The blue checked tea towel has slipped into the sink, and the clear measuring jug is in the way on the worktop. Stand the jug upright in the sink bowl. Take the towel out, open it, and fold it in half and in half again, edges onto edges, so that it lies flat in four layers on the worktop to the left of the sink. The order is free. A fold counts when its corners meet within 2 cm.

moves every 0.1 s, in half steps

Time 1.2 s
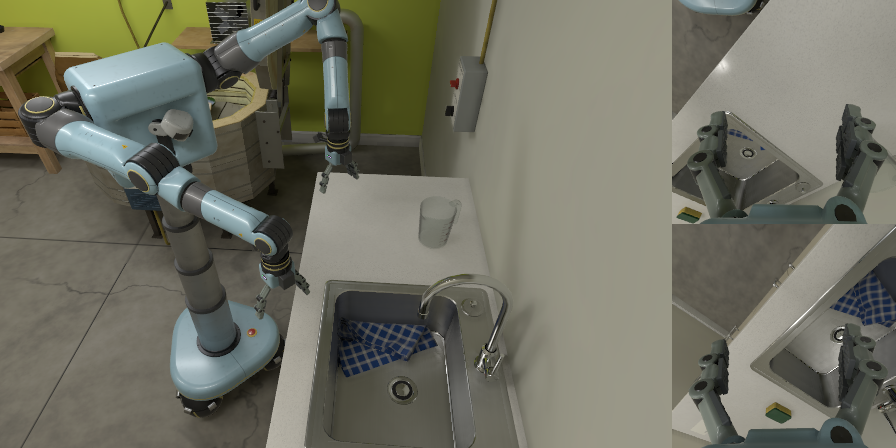C543 R466729422499600500574500567104e396654455 L498726538500600500575499566104e486608587

hold
L502498500
L512494500498500498500
R498500502 L529488496495498493500
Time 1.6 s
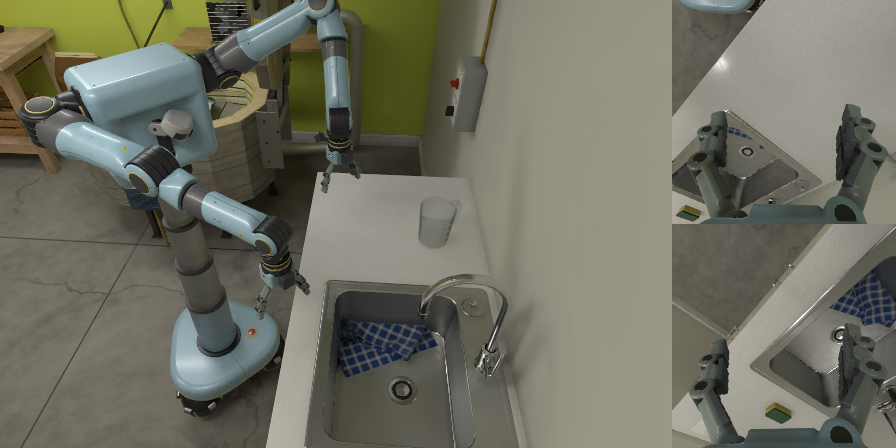C543 R466729421499600501574500567104e396655455 L500726538502600499575499566104e486609588

L547482495490496488500
L565474497488496484500
L583466500485494480500
R500498500 L596460504483492475500
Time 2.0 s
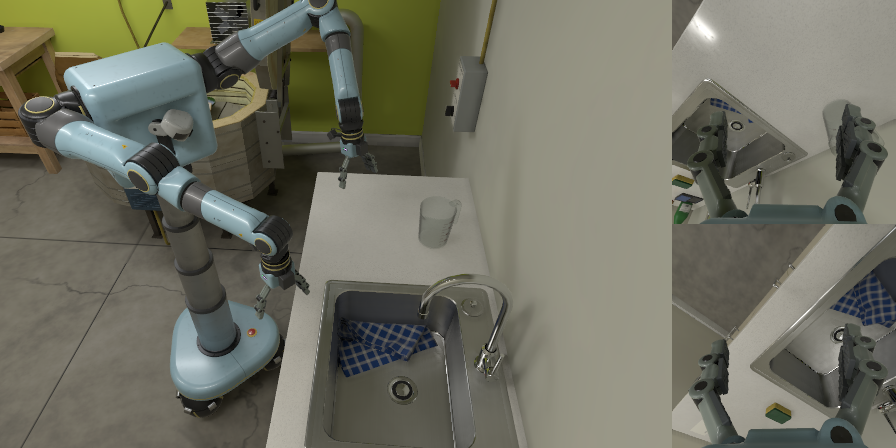C543 R466729422499600501574500567104e396654455 L516719537515598489572497570104e485612598

L609456512482488473500
L618452521480484469500
L623450532481482467500
L625452542481478467500
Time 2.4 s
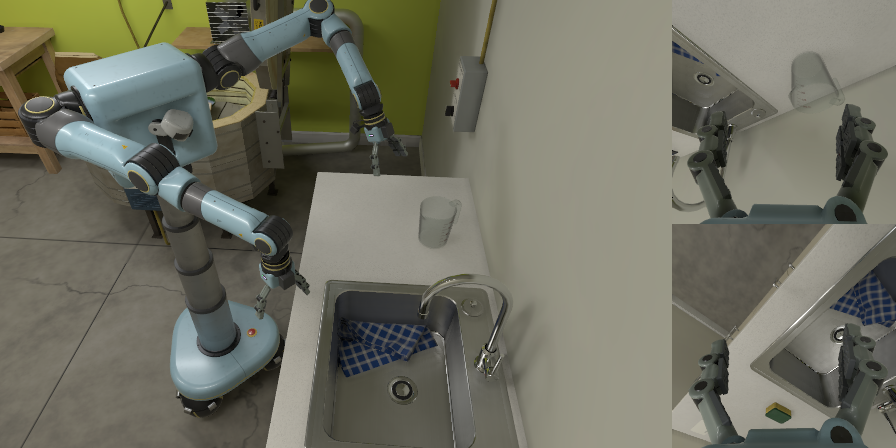C543 R466729422499600501574500567104e396654455 L542709542537590478562493578104e482625615

L622460552482474469500
L615470559484470471500
L606484562484468473500e485618532
L594500562485466476500
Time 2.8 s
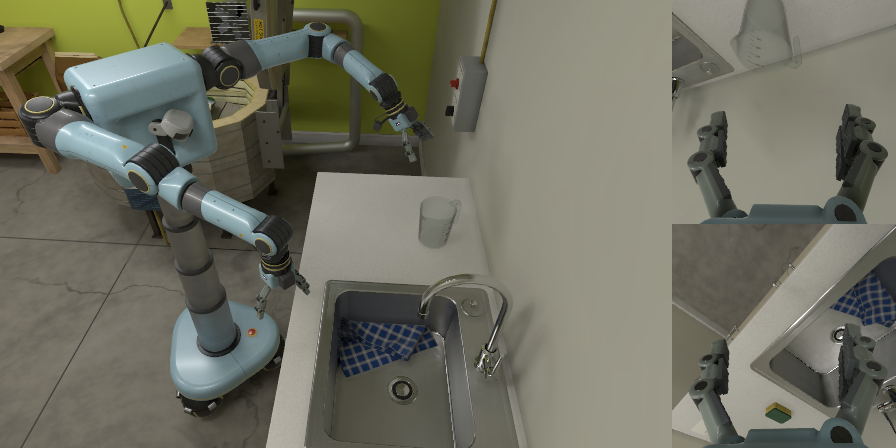C543 R466729422499600501574500567104e396654455 L566703555559578478542494591104e479646626

L581518556487466480500
L568532544488466486500
L553544528489468490500
L539552510493470495500
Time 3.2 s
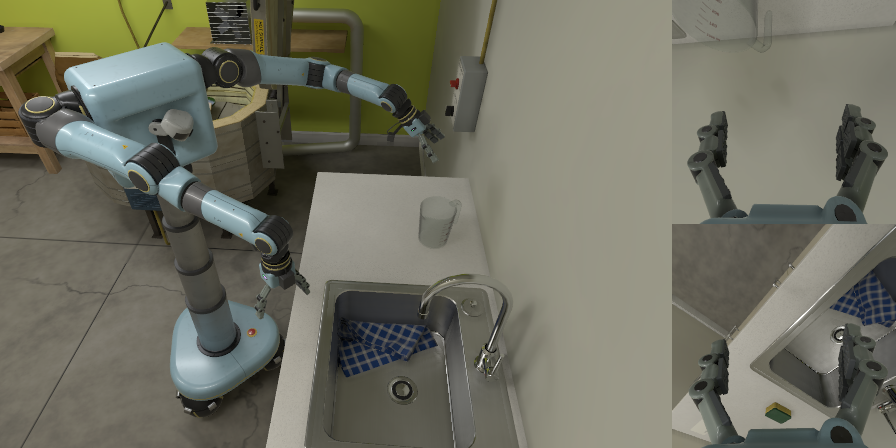C543 R466729422499600500574500567104e396654455 L580711563569571486519501598104e478672622

L529556494494474499500
L519556481494478501500
L509552469496482501500
L501546462498484502500
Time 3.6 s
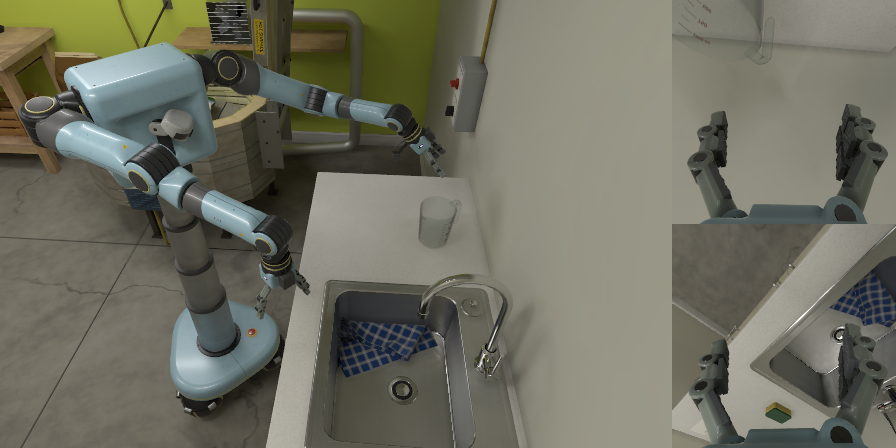C543 R466729422499600500574500567104e396654455 L584723558569572493504505600104e477690606

L498538459499488504500
L498530461499492504500
L497522467500494502500
L495514477500496502500
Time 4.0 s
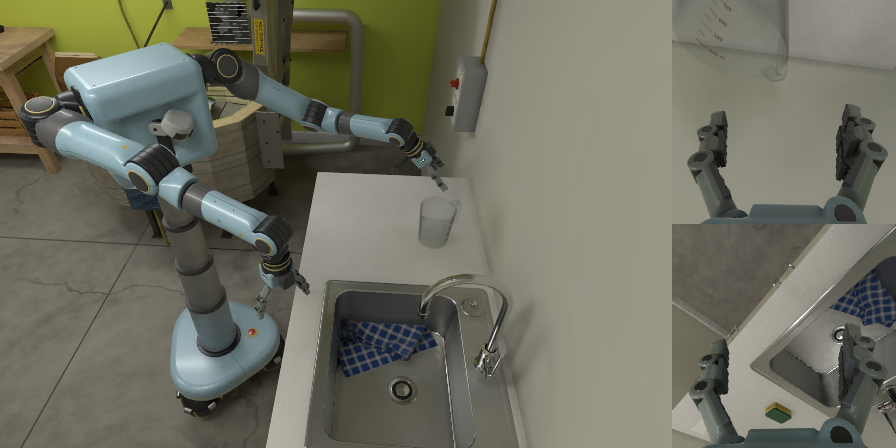C543 R466729421499600500574500567104e396654455 L584729550567574497498506600104e477698594

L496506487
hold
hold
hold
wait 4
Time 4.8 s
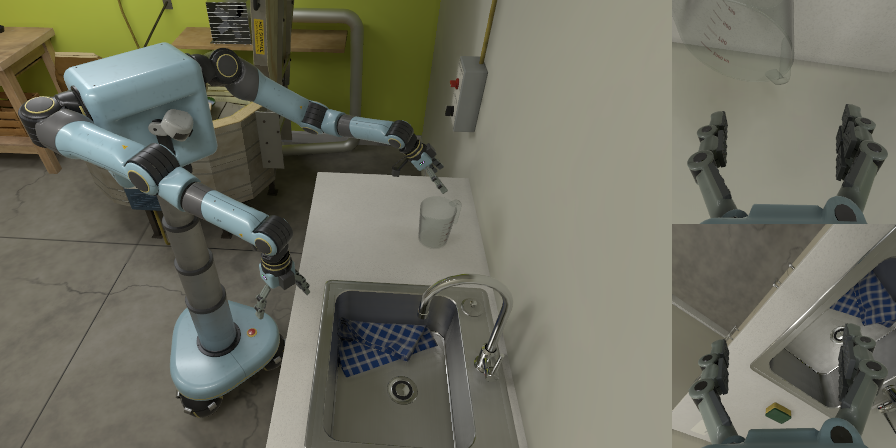C543 R466729422499600501574500567104e396654455 L584730550567574497498506600104e477698592

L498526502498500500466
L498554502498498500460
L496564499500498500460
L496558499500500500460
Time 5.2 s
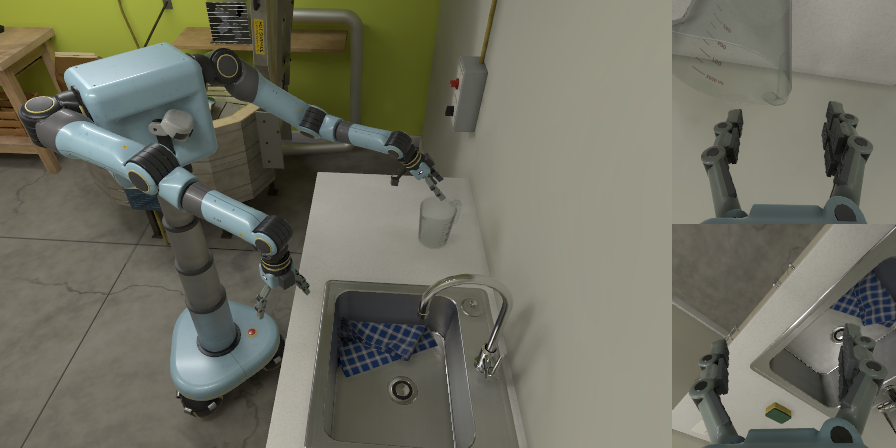C543 R466729422499600500574500567104e396654455 L583741550567574498497506600074e475701590

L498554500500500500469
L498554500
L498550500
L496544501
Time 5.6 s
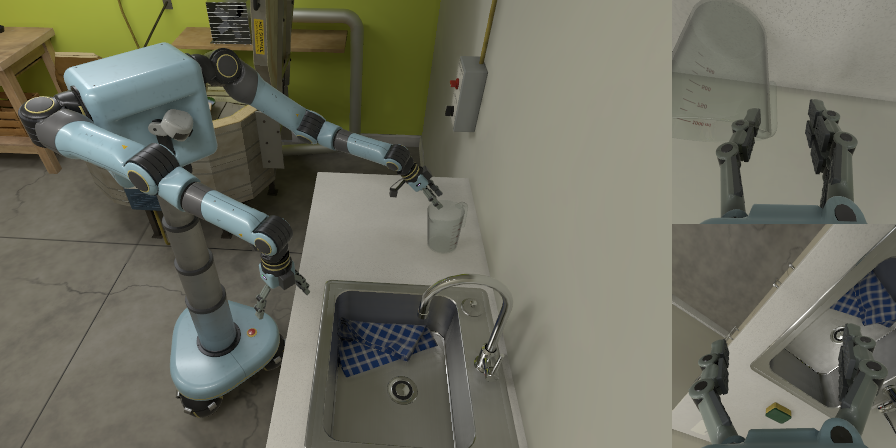C543 R466729422499600501574500567104e396654455 L583752549567574497497506600050e473704586

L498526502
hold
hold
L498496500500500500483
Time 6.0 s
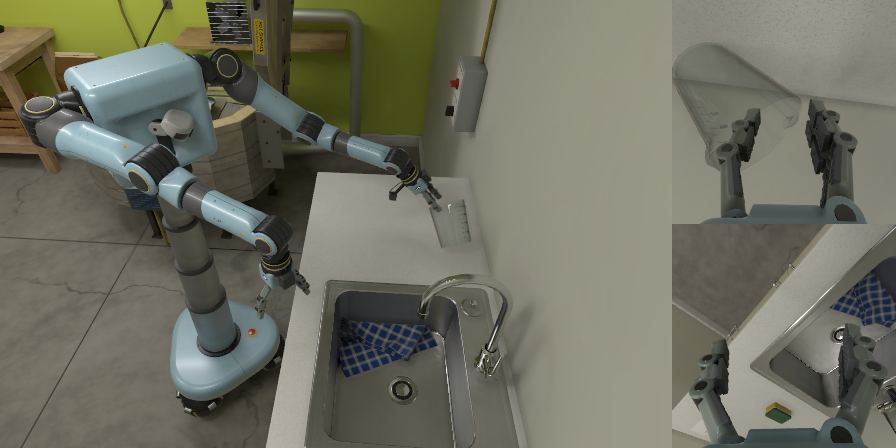C543 R466729422499600500574500567104e396654455 L583754550567574498497506600050e473705585

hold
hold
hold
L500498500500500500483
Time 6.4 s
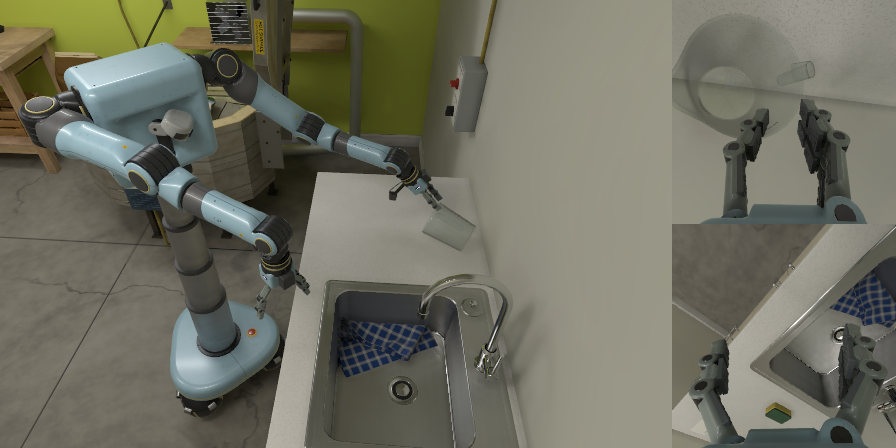C543 R466729422499600501574500567104e396654455 L583754550567574498497506600031e473705585

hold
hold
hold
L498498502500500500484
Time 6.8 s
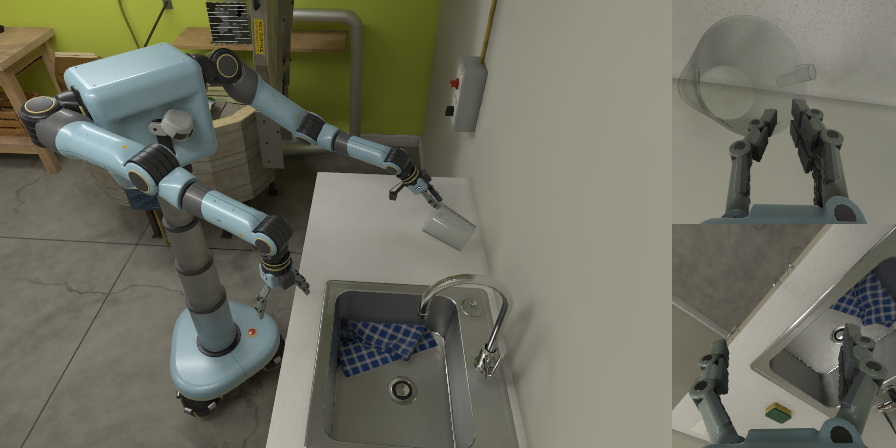C543 R466729422499600501574500567104e396654455 L583754550567574498497506600014e473705585

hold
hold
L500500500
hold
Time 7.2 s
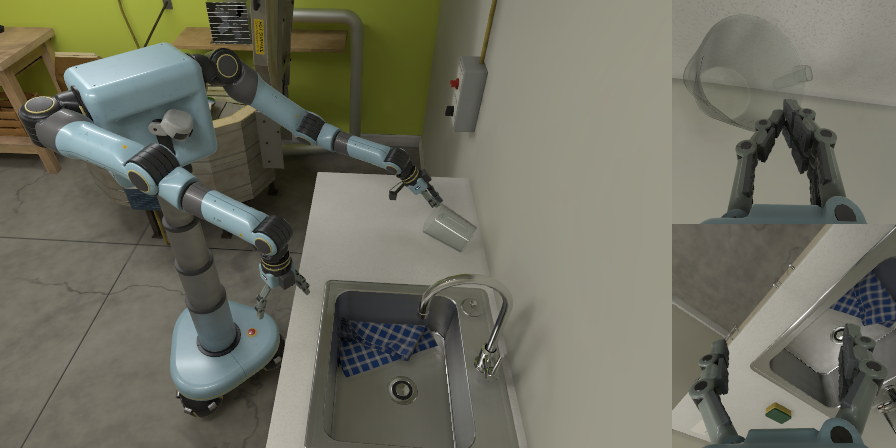C543 R466729422499600501574500567104e396654455 L583755550567574498497506600000e473705585

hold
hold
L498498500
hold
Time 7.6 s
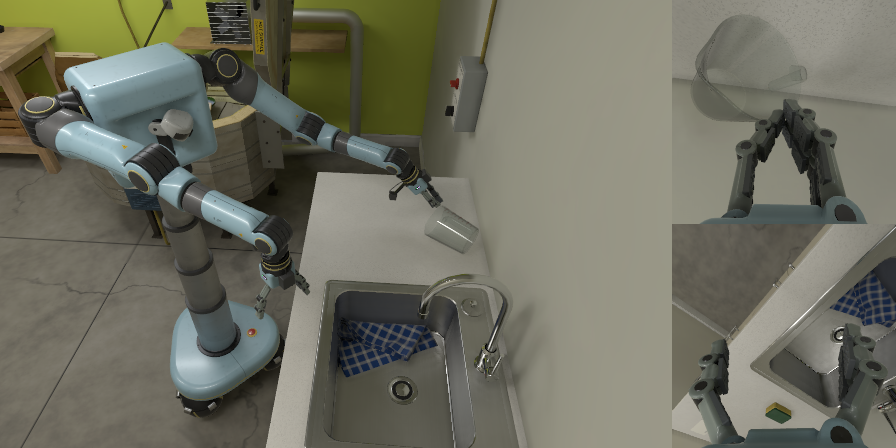C543 R466729422499600501574500567104e396654455 L583754550567574498497506600000e473705585

hold
L491498509500500500510
L484496516502502498511
L486496516509508495500
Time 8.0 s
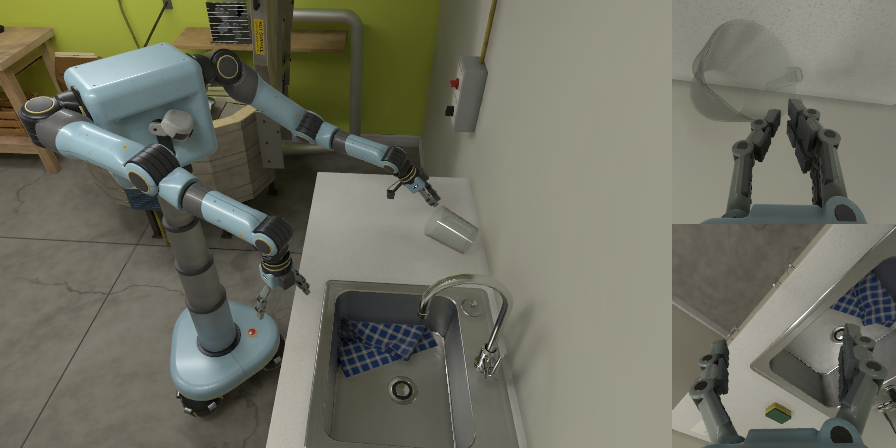C543 R466729422499600501574500567104e396654455 L581754552567574498498505600011e472706589

L490498511517514492505
L495500507525518492500
L497502504528522490504
L497502506528522490500
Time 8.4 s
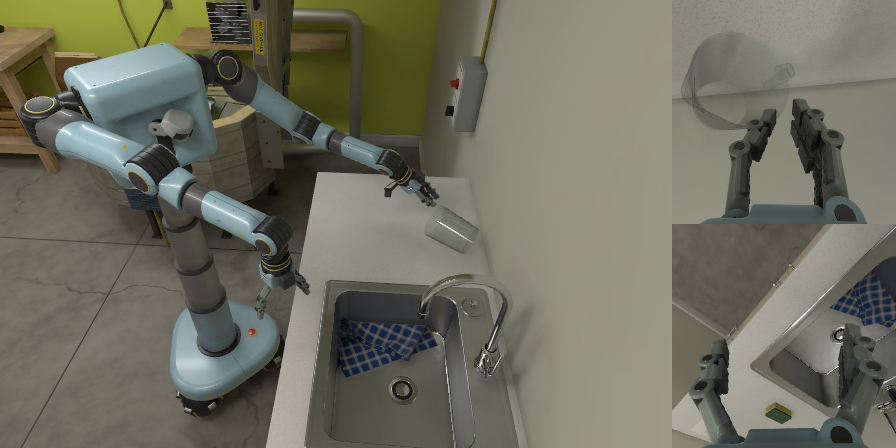C543 R466729421499600501574500567104e396654455 L580755553572569501512486598017e469707591

L497502506528522490503
L499502506530522490500
L499504506528522490503
L501504504528520488500
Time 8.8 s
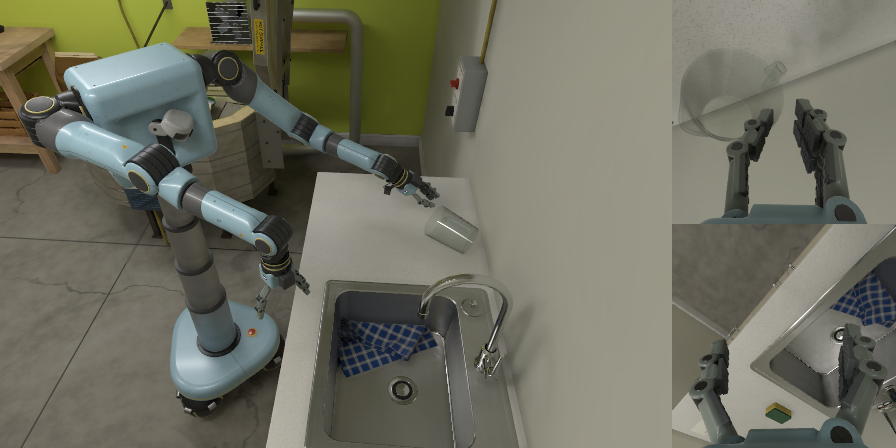C543 R466729422499600501574500567104e396654455 L580755554578562503526464590024e467709592

L501504504528520488503
L501506504528522490500
L501504504528522490503
L501502504528522490500
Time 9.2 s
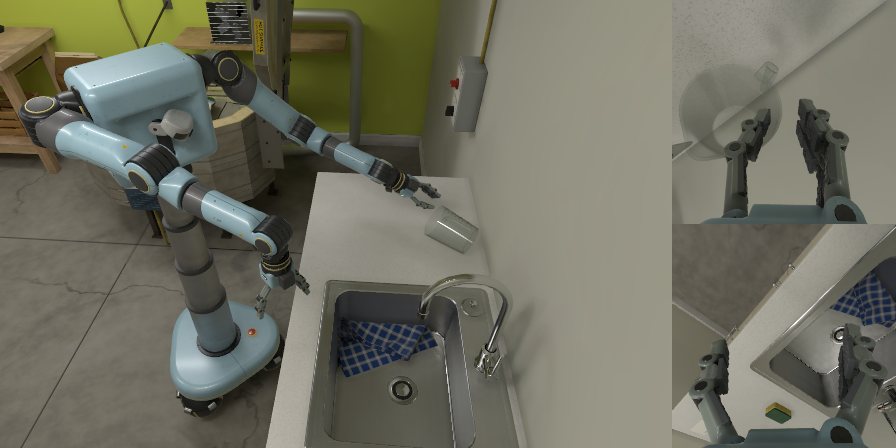C543 R466729422499600501574500567104e396654455 L581756555583555503535443574030e465711593

L502502502528522490503
L502504502528520490500
L499504504528520488503
L499504504528522488500
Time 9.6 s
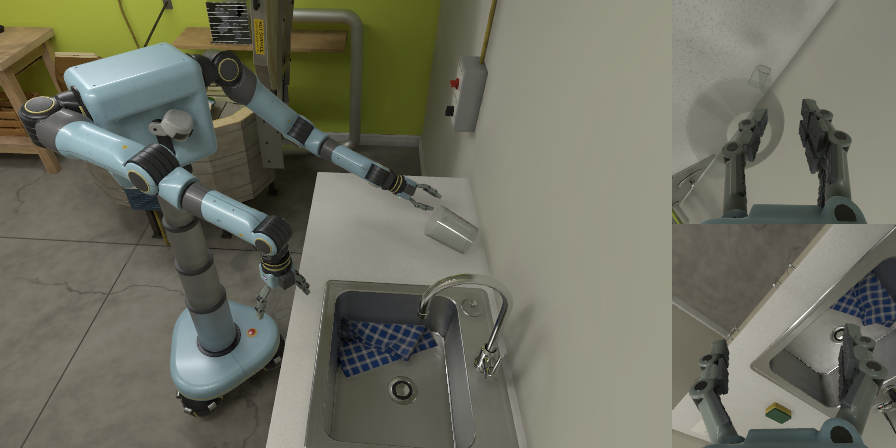C543 R466729422499600501574500567104e396654455 L582757556588548500540426554036e463712593

L501504504528522490504
L501502504528522490500
L502502502526520490500
L500502502517512494500
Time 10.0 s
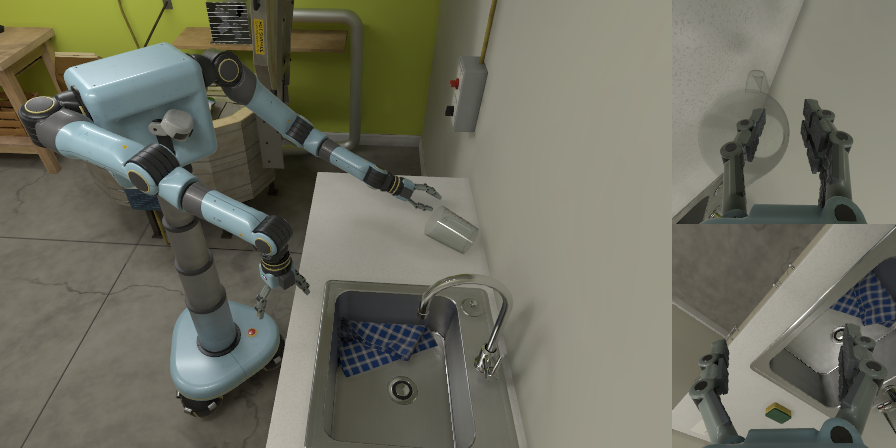C543 R466729422499600501574500567104e396654455 L582758556591541495541414532040e462713595

hold
L500498500
hold
L502498498
L512498486
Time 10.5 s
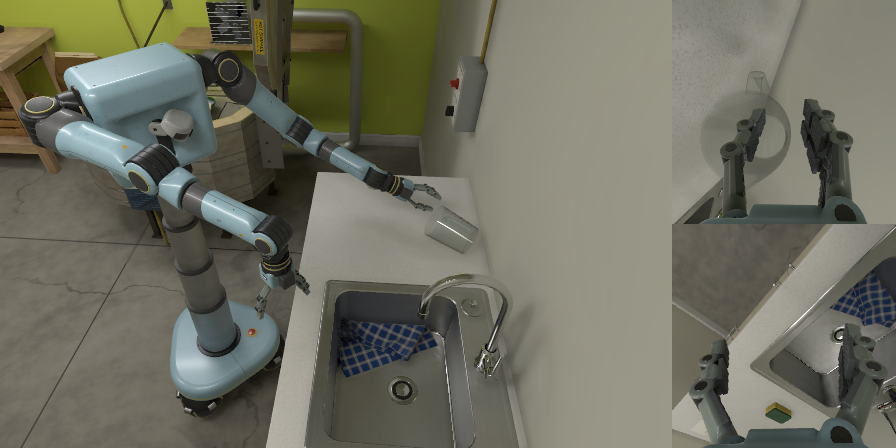C543 R466729422499600501574500567104e396654455 L582758556591542495541414531040e462713595

L526498473
L533498468
L533498468
L533498470
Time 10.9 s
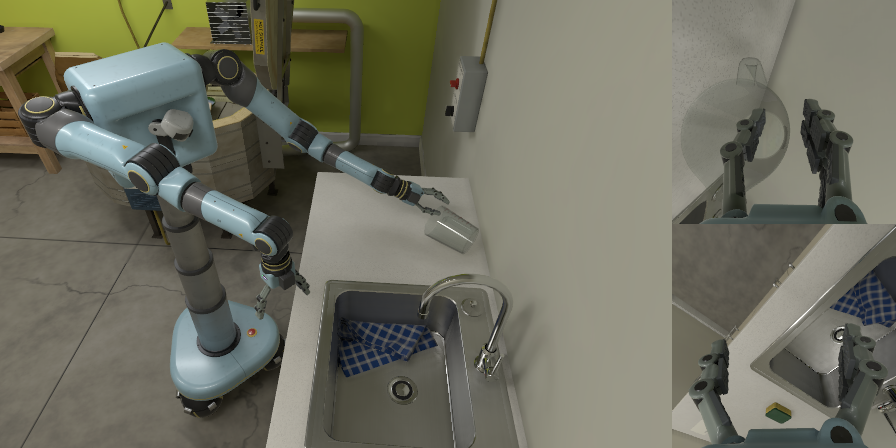C543 R466729421499600500574500567104e396654455 L589758550591541495541414531040e467711584

L528498472
L517498482
hold
L498500500
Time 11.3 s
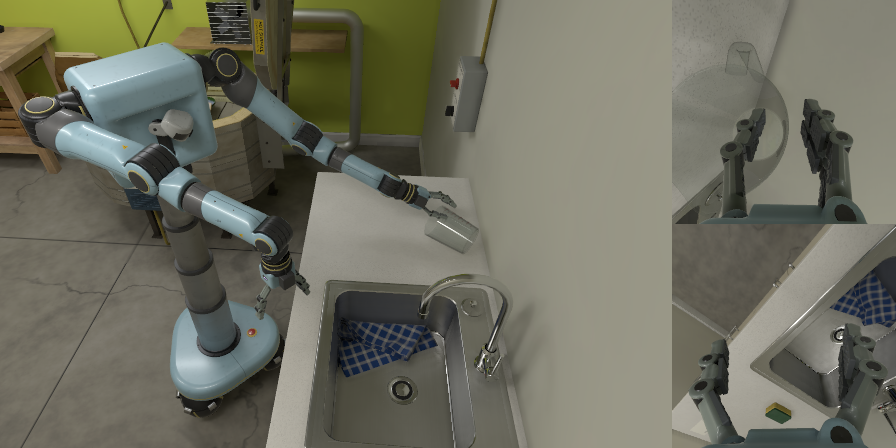C543 R466729421499600501574500567104e396654455 L593758546591542496541414531040e470709576

L498498500500500500480
hold
hold
hold
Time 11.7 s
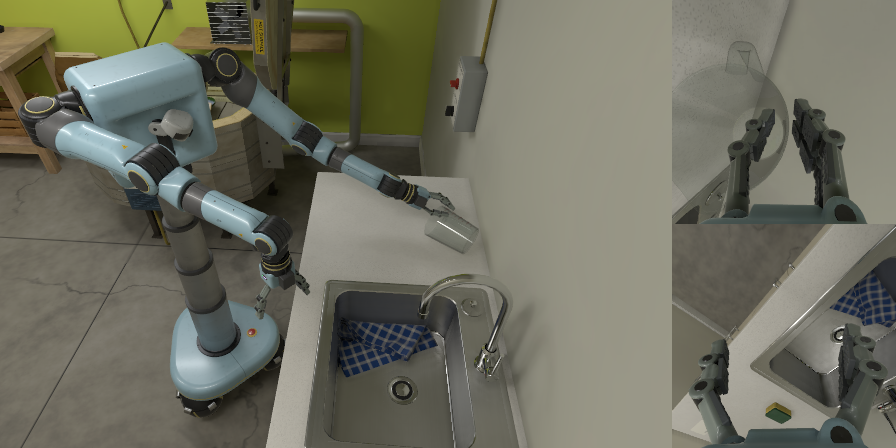C543 R466729421499600501574500567104e396654455 L593758546591542496541414531020e470709576

L500498502500500500480
hold
hold
L498502500500500500500
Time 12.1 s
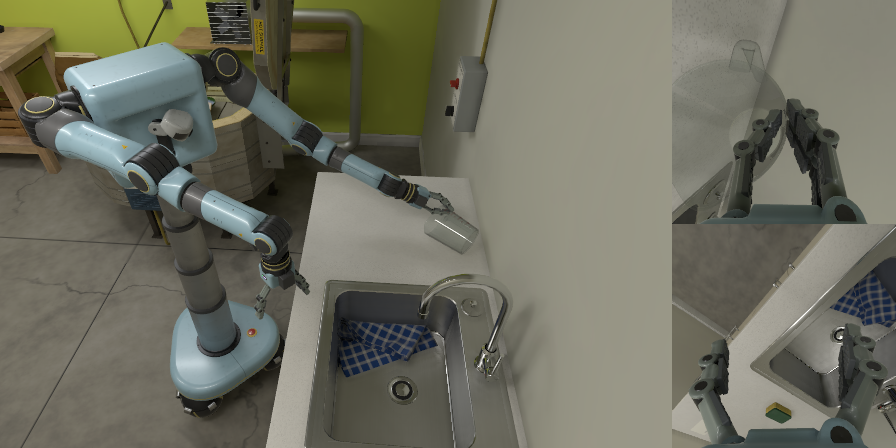C543 R466729422499600501574500567104e396654455 L594757546591541495540414531003e470708576

hold
L498506502
hold
hold
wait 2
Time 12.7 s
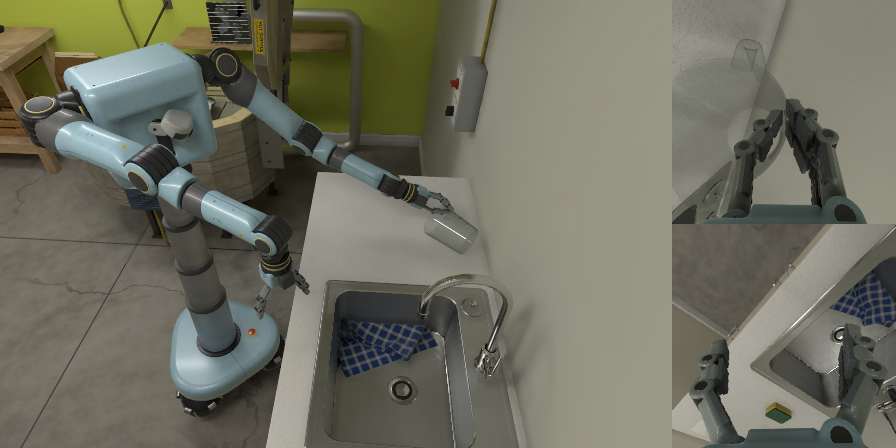C543 R466729422499600501574500567104e396654455 L594757546591541495540414531003e470709576

R504504488503510494500 L492478511
R505510477506520489497 L486452516
R504512470508522485500 L484434516
R505510468506522485495e482540485 L480434511498500498500
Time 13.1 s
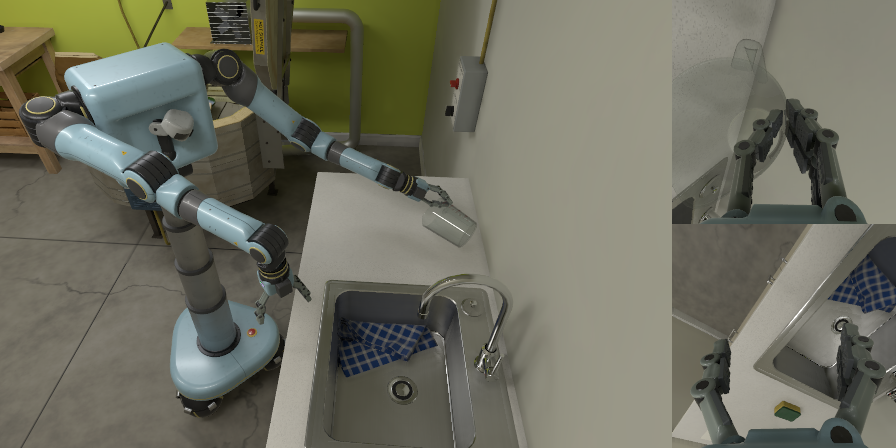C543 R467731418506600504581492558101e394658453 L591749549591542496541414531003e468710585

R503512468506522485500e484548484 L477440503492498501500
R503512468506522485500 L473452494485494504500
R501510468506522487500 L466462483479488507500
R499510467506522487497 L460470472472484510500
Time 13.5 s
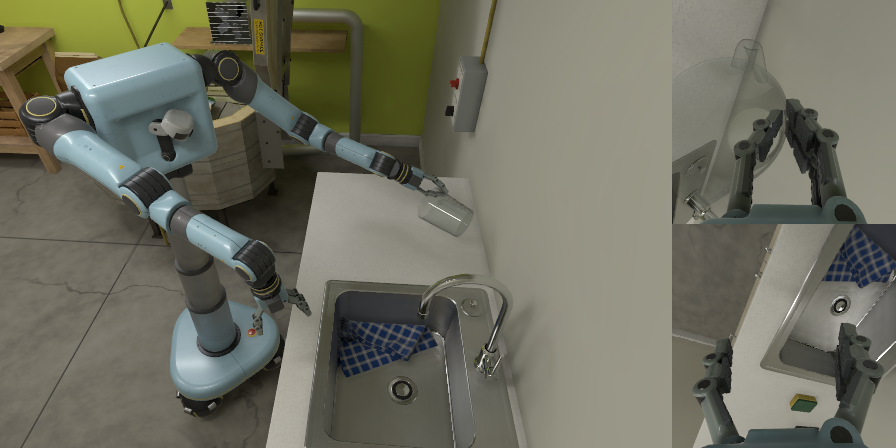C543 R467734411518598507589481543099e391666449 L585739547589545496542419541003e466709594

R499508464506524485500 L458474466468484510500
R497510463506524487500 L457478465466484511500
R495508463506522487500 L457478465466484511500
R493506465506522487496 L457478463466484511500
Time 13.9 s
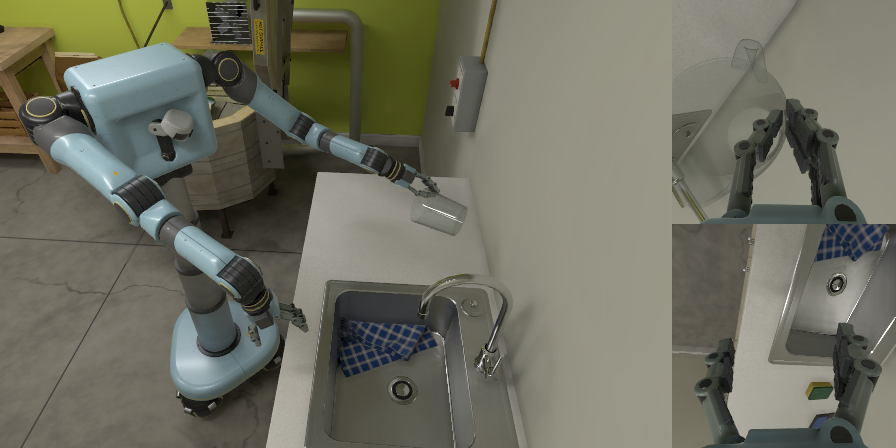C543 R467735403529596507592470525096e387670445 L575735540586551495542435563003e465710595

R489508464506522487500 L457478463466484511500
R489506462506522485500 L457478463468484512500
R488506460506524485500 L457478463468484512500
R487504462506524487496 L457478461466482511500
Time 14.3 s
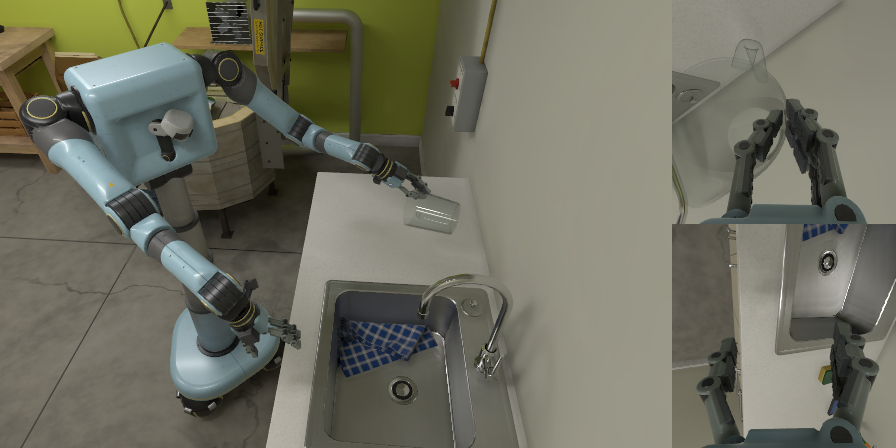C543 R465737394540592506591460507092e382677442 L566731532582557492539456581003e464712593

R483504461506522487500 L457478461468482514500
R483502461504522486500 L457478459470484514500
R480504459504522486500 L460478458469484516500
R477500460506522485496 L460478458469482516500
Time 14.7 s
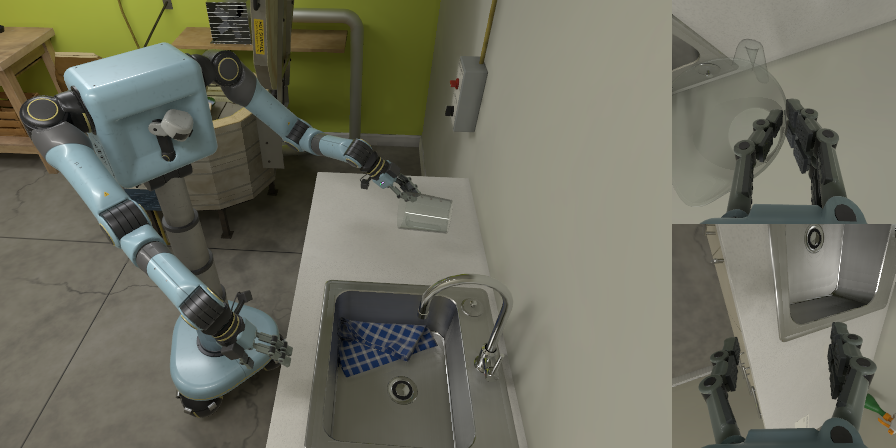C543 R461738386549587502587451490088e376683440 L557727523576563488531480593003e463714588

R475500460506522485500 L460478458469482516500
R473500462506522487500 L460480458469482516500
R471496461506522487500 L460478458469484516500
R469496461504522484496 L459480460469484516500
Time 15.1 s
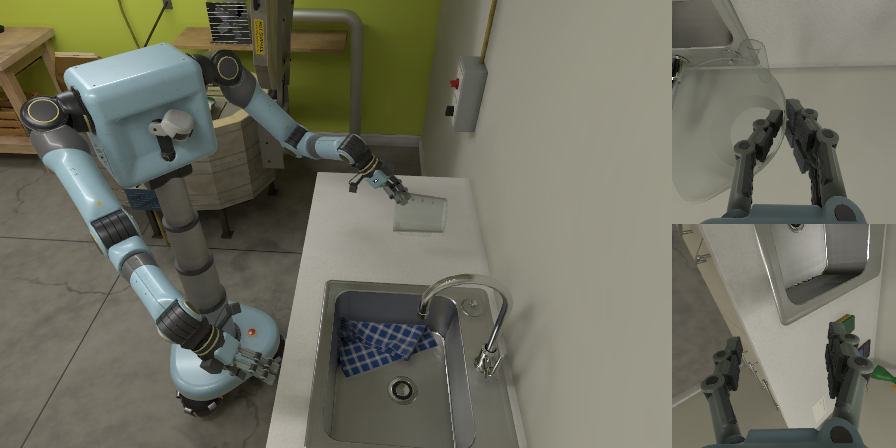C543 R456738377558581497578443473084e369689438 L548723514570570483519505598003e462715582

R469496463504522484500 L460480458469482516500
R465494463506522485500 L460480456469482516500
R465490463506522485500 L462480454471484516500
R463490464507522483495 L464482452473484518500
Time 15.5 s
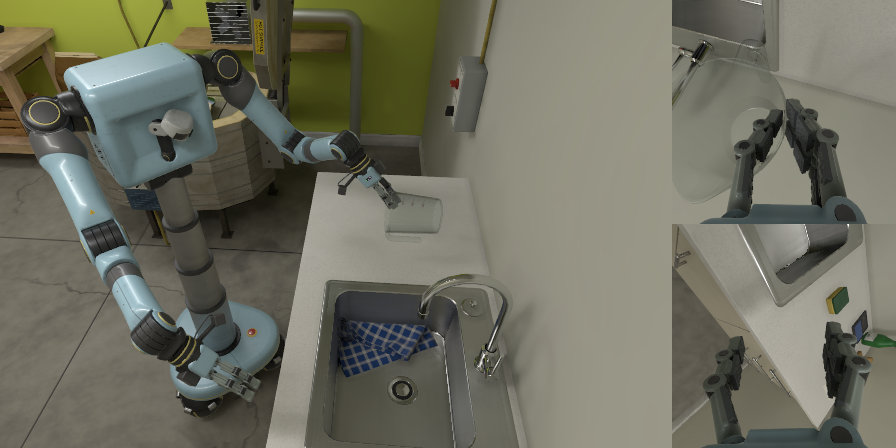C543 R449737369566574490565437458080e361696437 L539719505563573476504528596003e461717574

R460486466505520482500 L467482451475484521500
R458486470505520482500 L467482451475484523500
R456482471507520483500 L465482448475484523500
R453480473507520483495 L467482449475484521500
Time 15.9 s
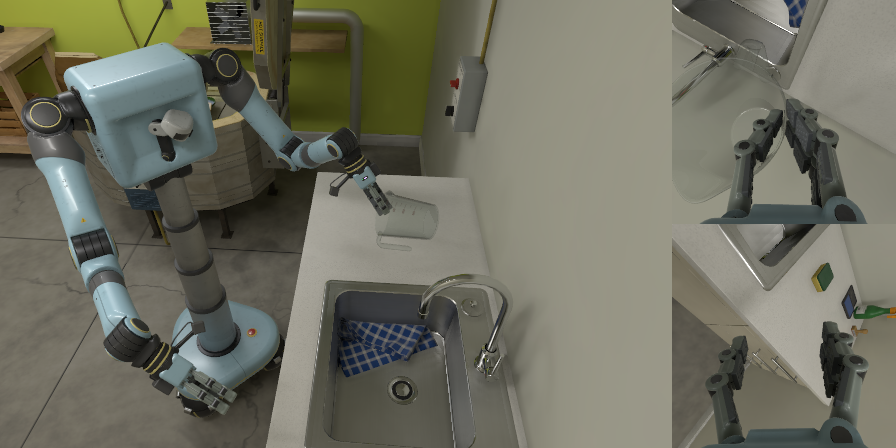C543 R440734362573566482549431446075e351702436 L532715494554578469486545588003e460716563

R453478475505518480500 L467482449473484520500
R452476481507516481497 L465482448473484520500
R450470485507516479500 L465482446475484521500
R449468489507516479497 L468482443475484521500
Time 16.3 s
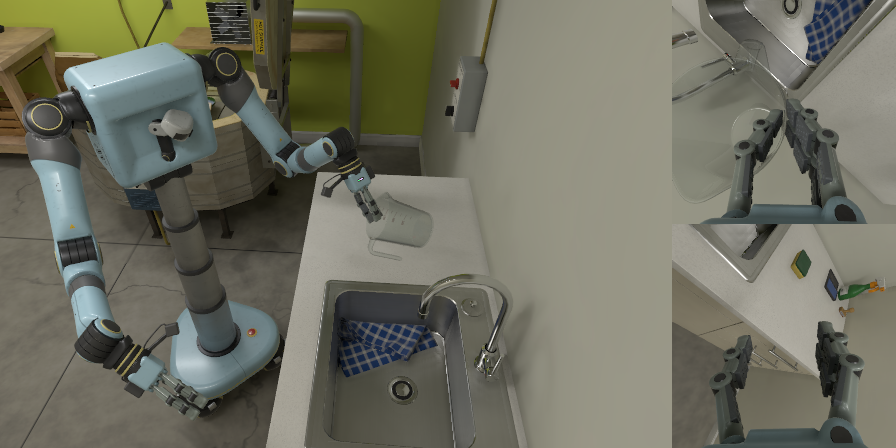C543 R429728357579556475531428437067e340708436 L525712482545580460467557575003e458715554

R448466495507514479500 L470484441478486525500
R449460501509512477496 L472484441480486527500
R452456509509512477500 L474484440480486527500
R453454519509510477496 L475484438480486527500
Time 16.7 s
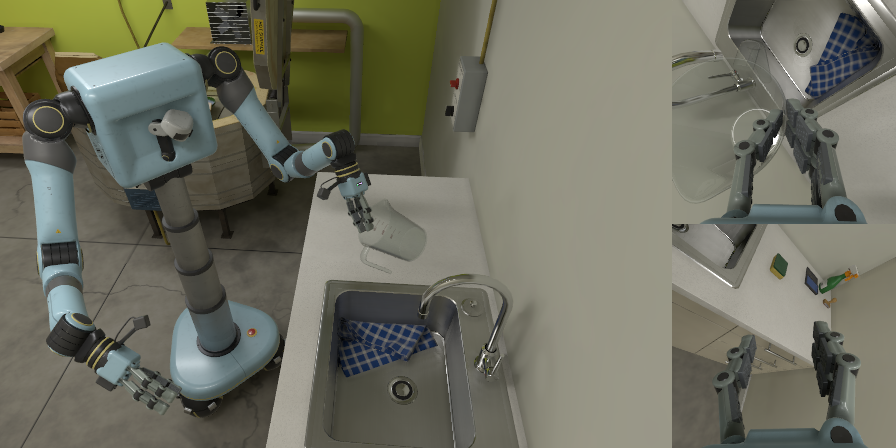C543 R418720357584544469512429431059e325712438 L519709469533581452447558561003e458712544

R455452530512506475500 L475484438482486528500
R458450538514502476497 L475484438482486528500
R463450547515498478500 L475484434480486527500
R470452556517496478496 L476484432480486527500
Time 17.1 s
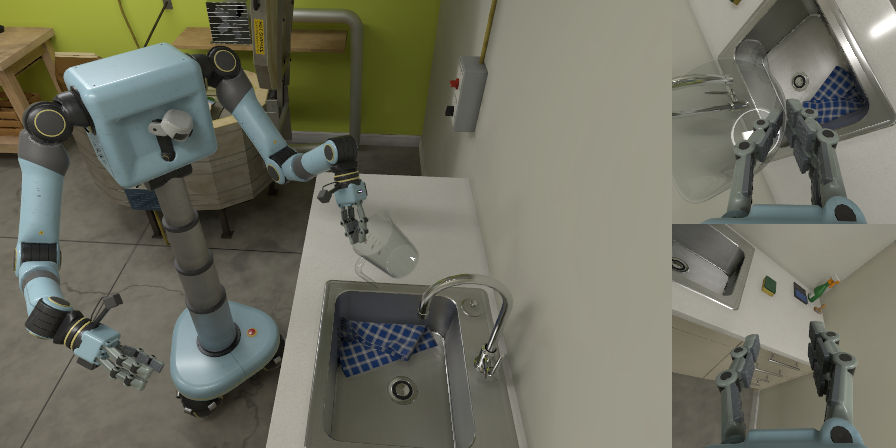C543 R409709365590532470498436424052e309713440 L513706454521580444428552547003e457707534

R476454565517494480500 L476484430484488530500
R480458568517492482500 L478484430487488531500
R484462570518490484497 L480486426489490533500
R485466573520488487494 L481486424491490533500
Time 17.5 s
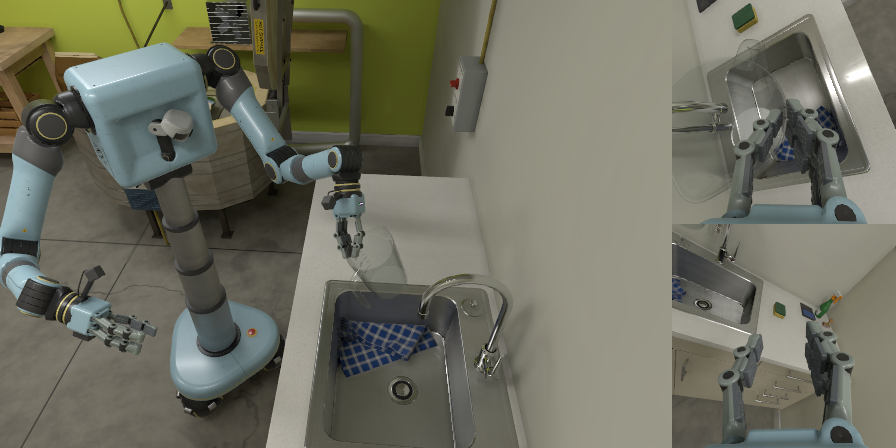C543 R404700379595524478494447415045e295711443 L509703438506578437414536536003e458699525

R489468575520488489500 L479486424491490533500
R491472576520488491500 L479486424491490533500
R491474577522486491500 L481486422489490533500
R491476574521488493500 L482486429490490529500
